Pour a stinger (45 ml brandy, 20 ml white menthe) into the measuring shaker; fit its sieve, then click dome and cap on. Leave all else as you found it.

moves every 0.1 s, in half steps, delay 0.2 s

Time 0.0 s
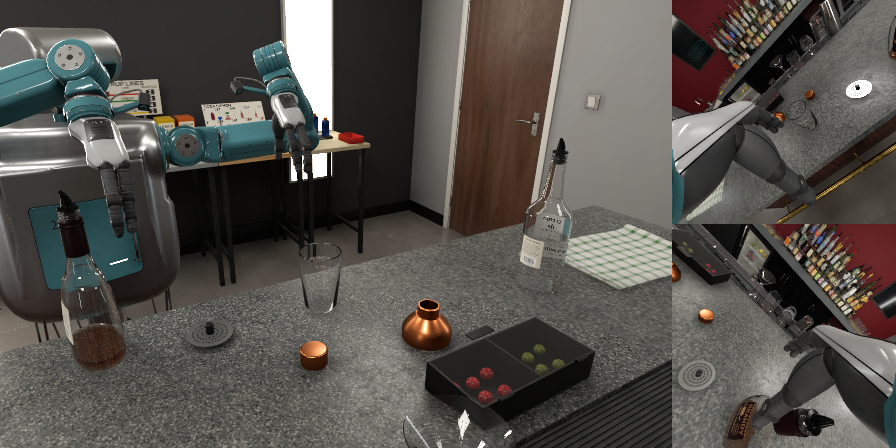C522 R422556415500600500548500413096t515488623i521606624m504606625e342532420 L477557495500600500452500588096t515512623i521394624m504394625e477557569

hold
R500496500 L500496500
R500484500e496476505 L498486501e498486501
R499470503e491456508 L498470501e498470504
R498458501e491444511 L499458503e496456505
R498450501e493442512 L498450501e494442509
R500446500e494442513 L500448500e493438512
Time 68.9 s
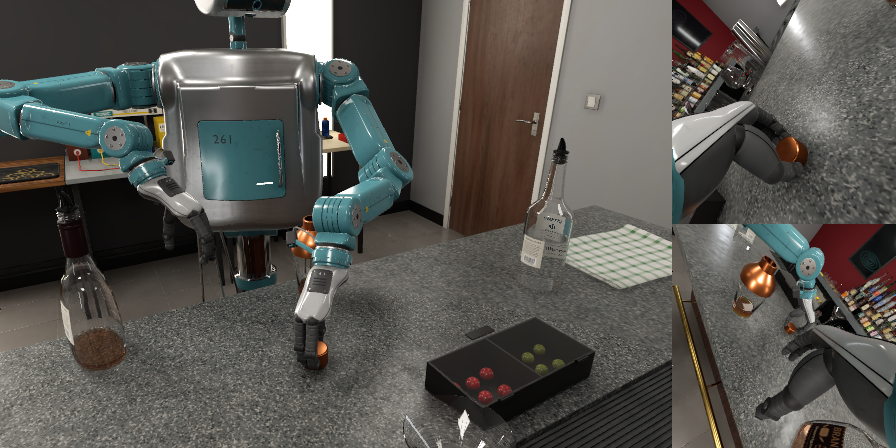C522 R433587449500600500586500449084t515497625i521597626m504596626e343528481 L492614409500600500526500597036t515480624i521429625m503429625e529566498

L501438509501504502500
L499426524500512500500e534478501
L497418543500518500500e544476509
L497416557500522500500
L497416564500524500500
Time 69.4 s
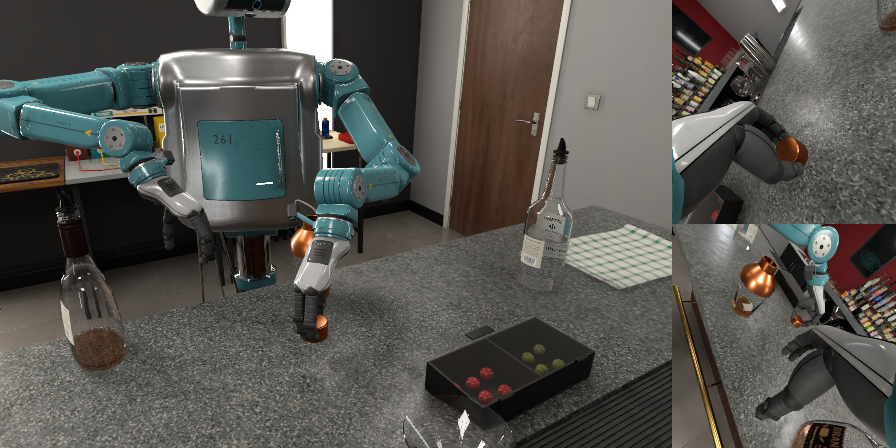C522 R433587449500600500586500449084t515497625i521597626m504596626e343528481 L492598413500600499532501595036t516480624i520429625m504430625e536561499

L498418569502522499500
L499422570503516501500
L500426575503510501500t502459484m501515494
L500430579503506501500
L498434583503504501500
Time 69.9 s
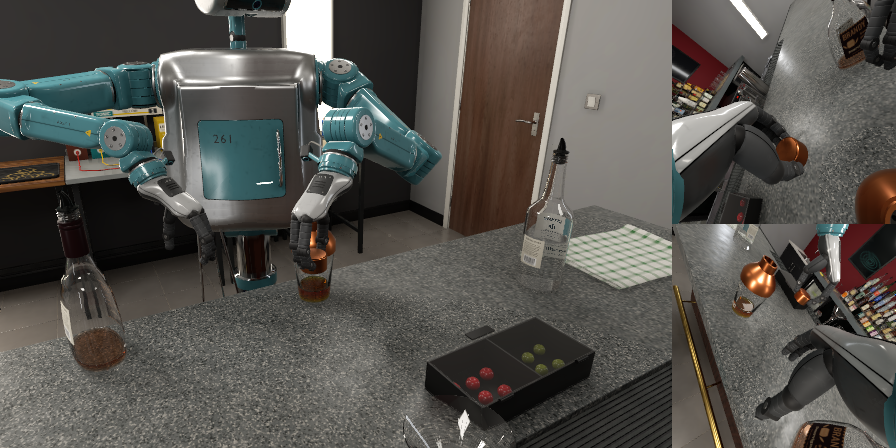C522 R433587449500600500586500449084t515497625i521597626m504596626e343528481 L491576430500600499548501588036t516480624i520429625m504430625e547556503

L496440587502504499500
L493452584502504499500
L492466575
L495484554503502501500
L496500534
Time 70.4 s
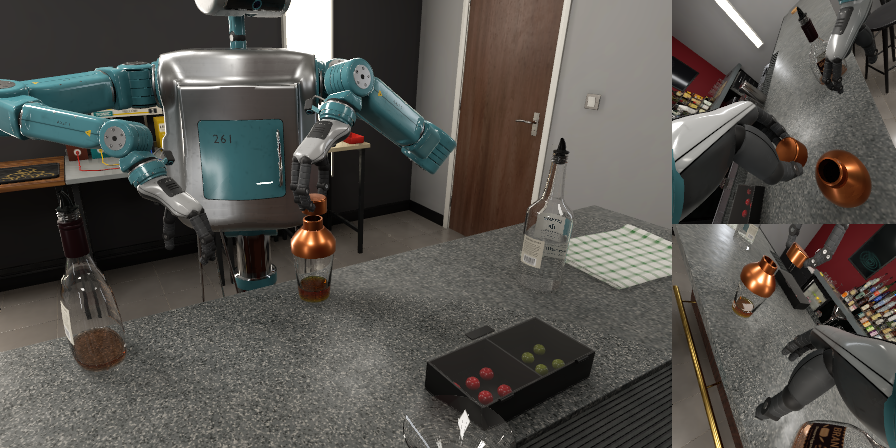C522 R433587449500600500586500449084t515497625i521597626m504596626e343528481 L491561452500600499551501586036t515480624i520429625m503430625e554552507

hold
L498502504
hold
hold
L499508498505500497500
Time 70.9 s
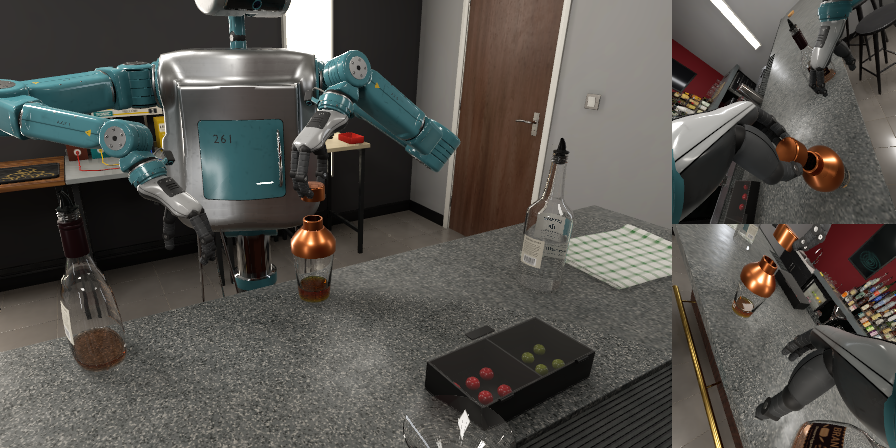C522 R433587449500600500586500449084t515497625i521597626m504596626e343528481 L490560459500600500551500586036t515480624i520429625m503429625e555552508

L497518495510500493500
L493528490518500491500
L492532488521500488500
L492530491518500488500
L494524494513500491500
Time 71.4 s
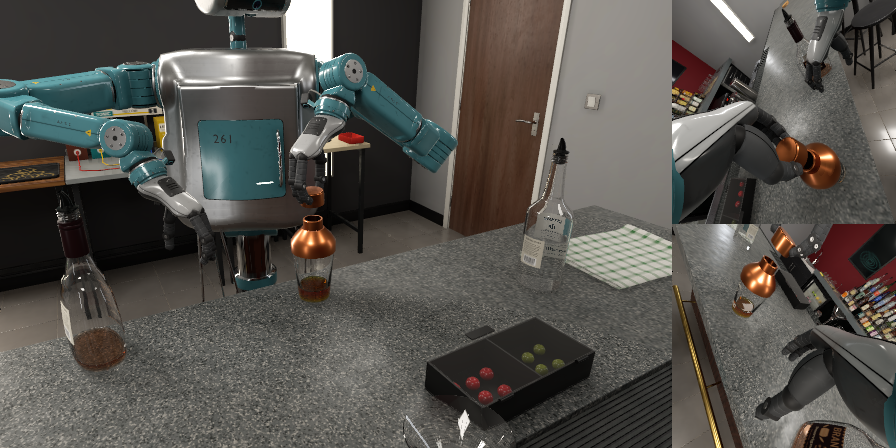C522 R433587449500600500586500449084t515497625i521597626m504596626e343528481 L489564458504600507551491585036t515480624i520429625m503429625e553552506

L498518497
L500514500
L503508505
L506504508
L504500507
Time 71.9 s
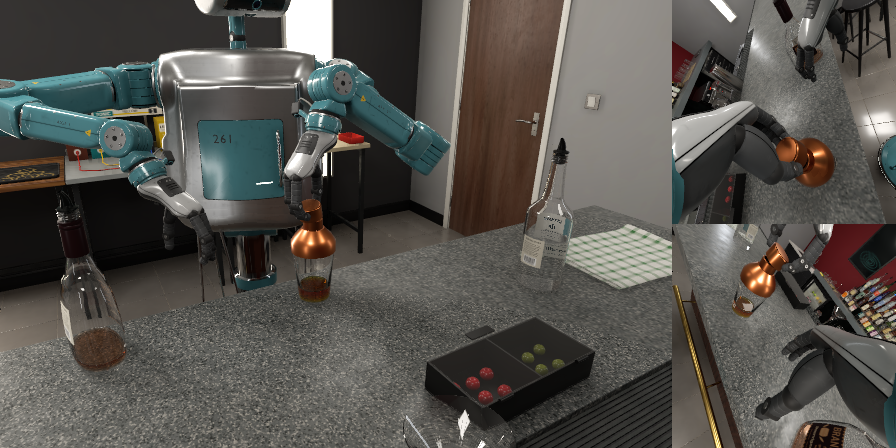C522 R433587449500600500586500449084t515497625i521597626m504596626e343528481 L488570457511598518550479584036t514480624i520429625m503429625e549553503

L503500508
L502502506498500501500
L502502503495500503500
L502504503492500506500
L503504505488500508500
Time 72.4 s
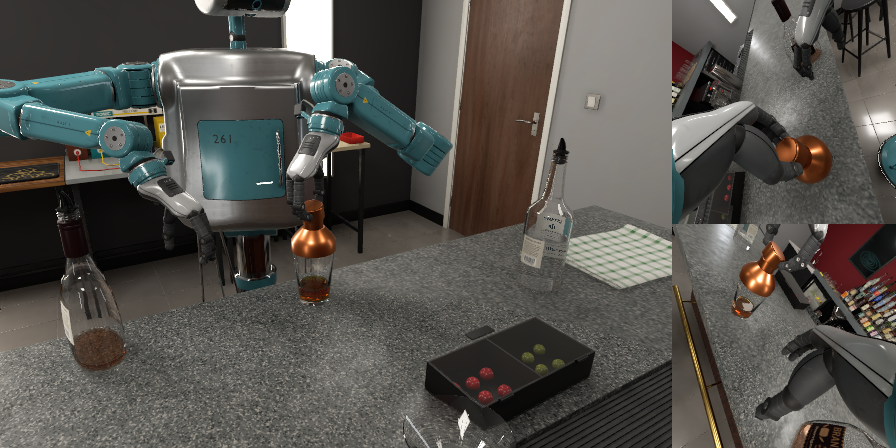C522 R433587449500600500586500449084t515497625i521597626m504596626e343528481 L489570459510598516551481584036t514480624i520429625m503429625e551554505

L503504505486500507500
L503506505484500508500
L501512502485500510500
L500518500488500508500
L500514500493500504500
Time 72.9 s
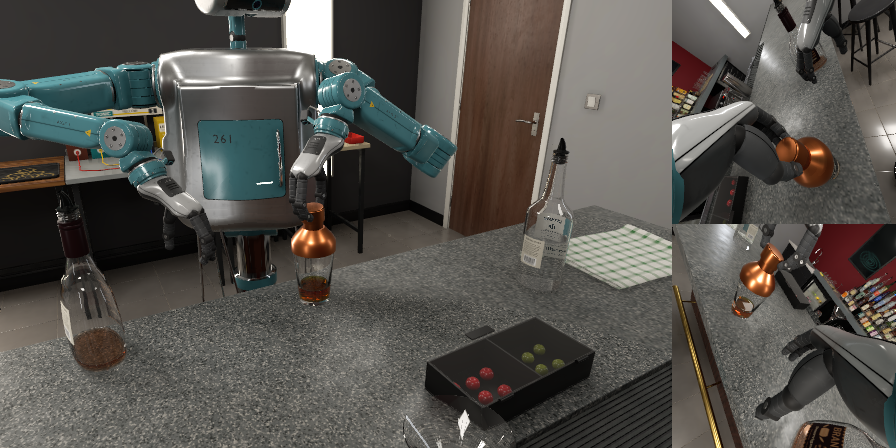C522 R433587449500600500586500449084t515497625i521597626m504596626e343528481 L490571459504600506551493585036t514480624i520429625m503429625e555556511

hold
hold
hold
L500508500
L500516500
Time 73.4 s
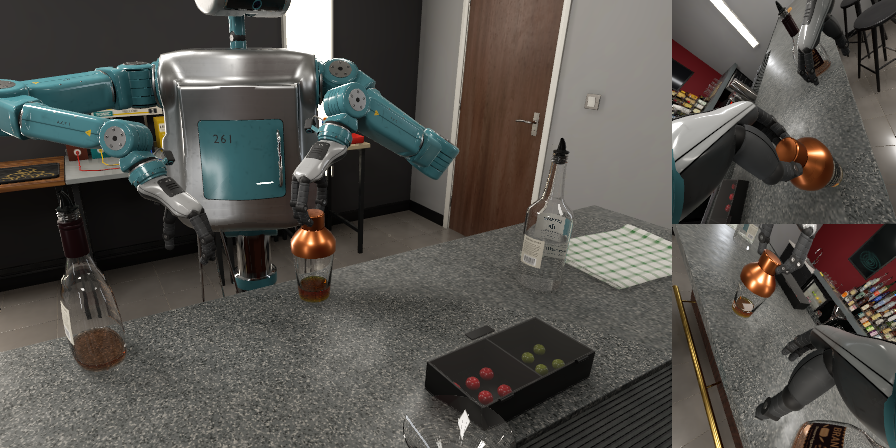C522 R433587449500600500586500449084t515497625i521597626m504596626e343528481 L490574459500600500552500586036t514480624i520429625m503429625e557558515

L500518500
L500522500
L500524500
L501526502t505457484m501514495
hold
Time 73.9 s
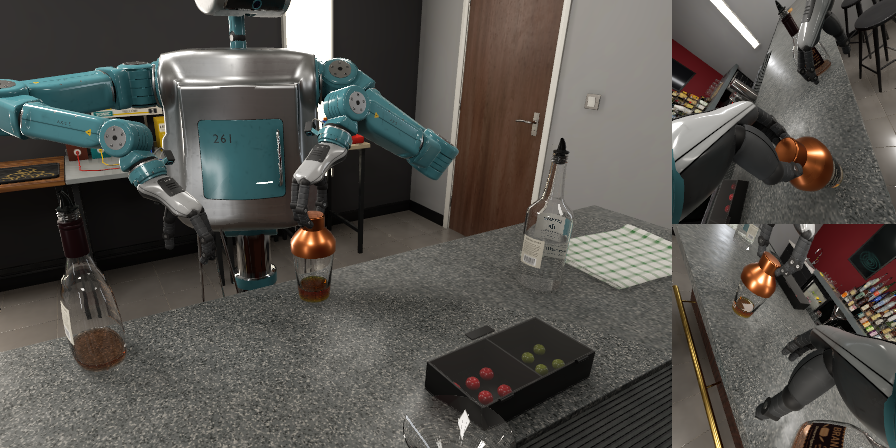C522 R433587449500600500586500449084t515497625i521597626m504596626e343528481 L490575459500600499551501586036t514481624i520430625m503430625e557559516

L501524502
L501516502
L501508502
L500502500
L500494500
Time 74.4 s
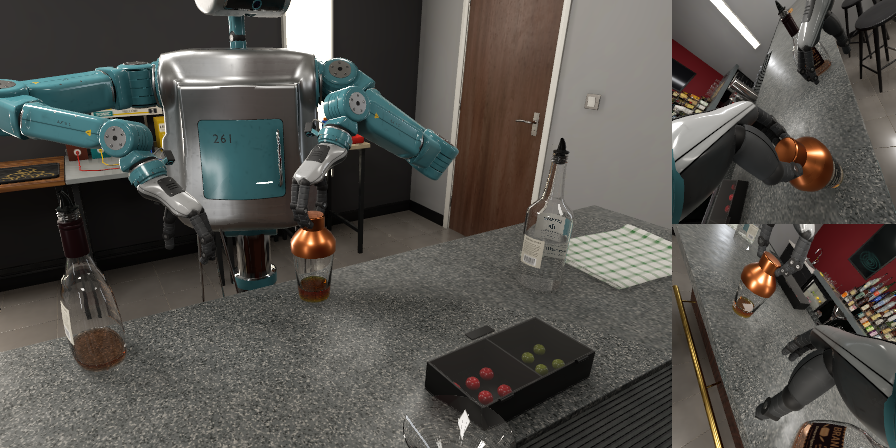C522 R433587449500600500586500449084t515497625i521597626m504596626e343528481 L490575459500600499551501586036t514481624i520430625m503430624e557559516

L501488502
L500482500
L500484500
hold
hold
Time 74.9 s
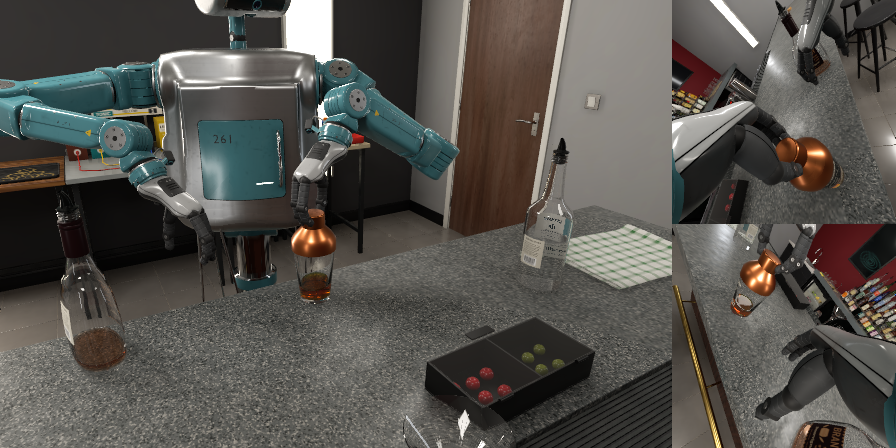C522 R433587449500600500586500449084t515497625i521597626m504596626e343528481 L490573459500600500552500586036t514481624i520430625m503430625e557558514

hold
L500502500
L498506501t504467490i500521494m501511497
L500510500t501488498i500507498m500504499
L500508500t500501500i500499500m500499500
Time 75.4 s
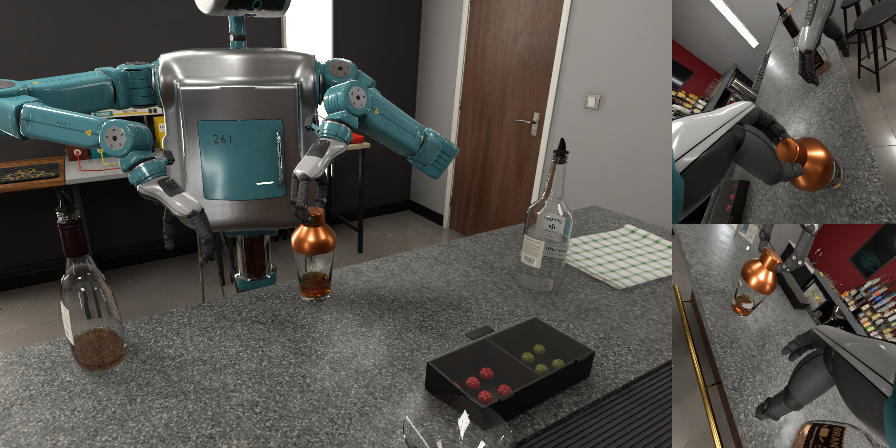C522 R433587449500600500586500449084t515497625i521597626m504596626e343528481 L490573459500600500552500586036t514481624i520430625m503430625e557558514

L500504500t499501500
Lt499501500i500498500m500498500
Lt500501500i500498500m500498500
L500498500t500504499i500495500m500495500
L500484500t500508499i500490500m501490500
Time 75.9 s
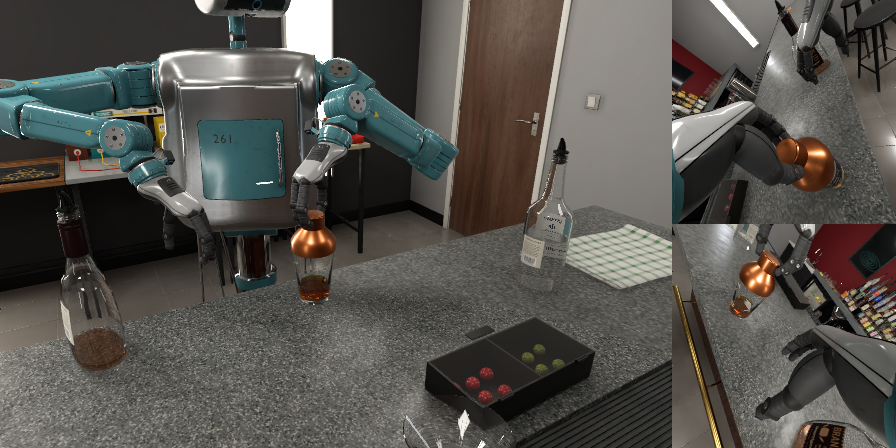C522 R433587449500600500586500449084t515497625i521597626m504596626e343528481 L490575459500600500552500586041t514484624i520428625m503428625e557559515

L500464500t501513499i501486500m501485500
L506452501t501515500i501483500m501483500
L517448501500498500500t501513500i501485500m500485500
L545450503500490500500t500507501
L577452507500484500500m500495500
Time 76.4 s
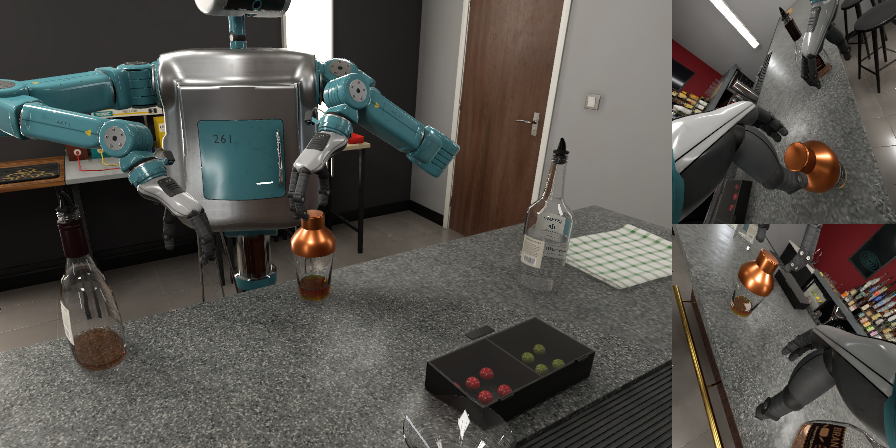C522 R433587449500600500586500449084t515497625i521597626m504596626e343528481 L491567459500600500551500586075t515499624i521409626m504410625e557555512

L595452509500482500500
L602452509502482499500t500499500
L601452507502480499500
L594454507500480500500
L575464508500482500500
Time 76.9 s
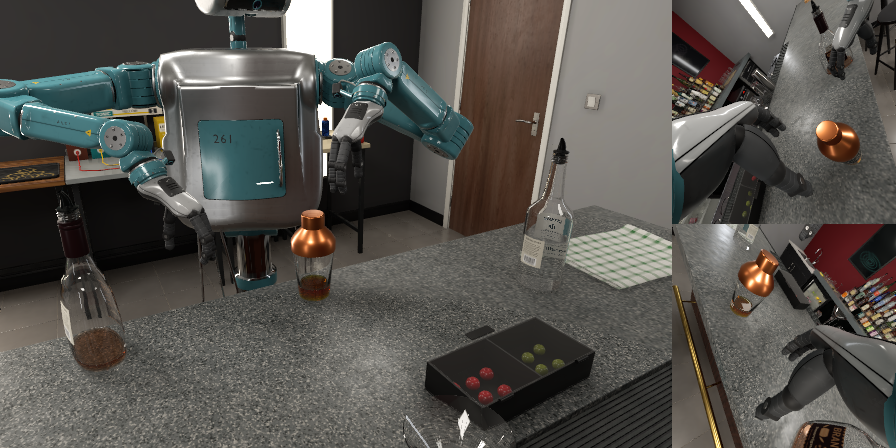C522 R433587449500600500586500449084t515497625i521597626m504596626e343528481 L512554461500600500538500592085t515504625i521403625m504403625e569545523

L552474506500488500500
L527486504500494500500
L509496499
hold
hold
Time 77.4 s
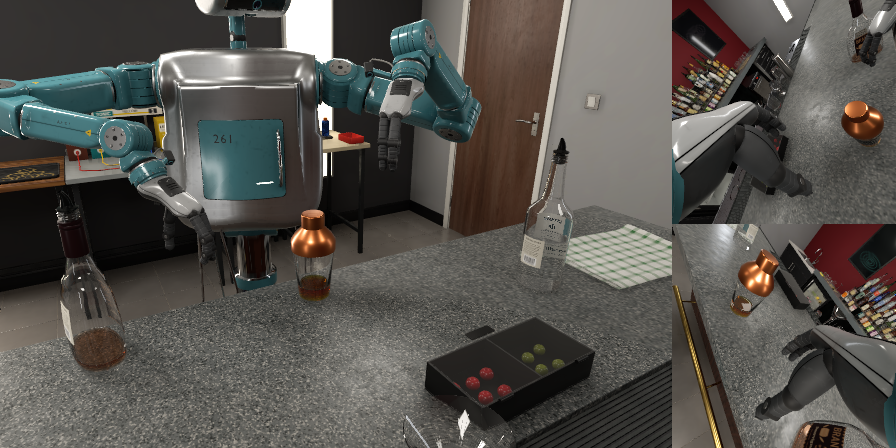C522 R433587449500600500586500449084t515497625i521597626m504596626e343528481 L527547462500600499528501596085t515503624i521403625m504403625e573540530

hold
hold
hold
hold
hold
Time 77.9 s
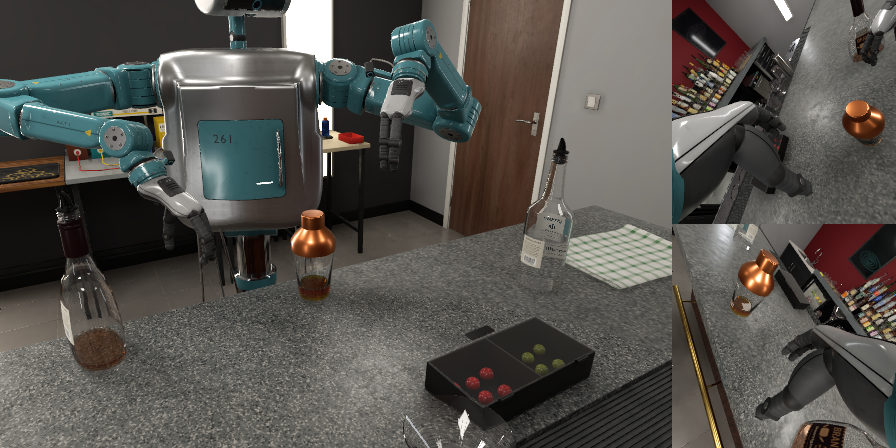C522 R433587449500600500586500449084t515497625i521597626m504596626e343528481 L527547462500600500528500596085t515503624i521403625m504403625e573540530

hold
hold
hold
hold
hold
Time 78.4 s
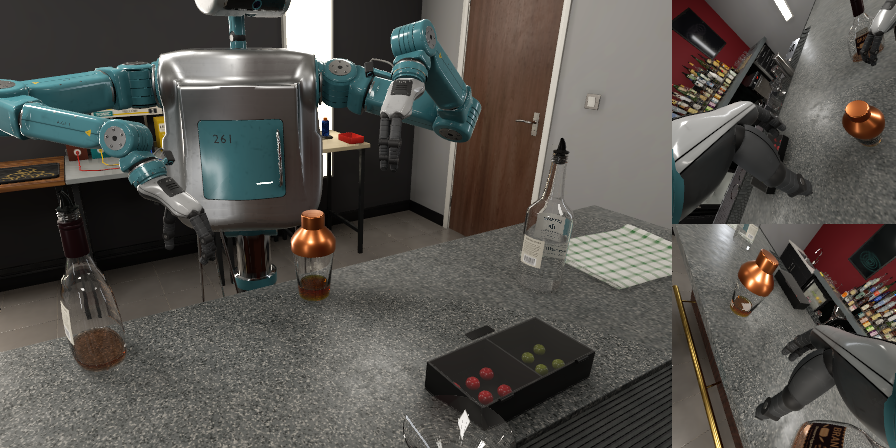C522 R433587449500600500586500449084t515497625i521597626m504596626e343528481 L527547462500600500528500596085t515503624i521403625m504403625e573540530

done
